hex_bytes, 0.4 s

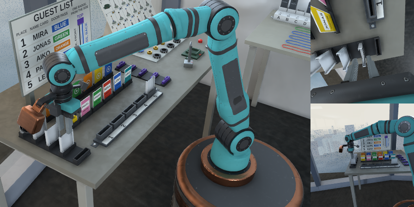R -256 780 964, 0 100 0, 87 0 -50, 24. Camera 1666, 3 57 82, 100 -6 0

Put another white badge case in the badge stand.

80380092C800800800C79
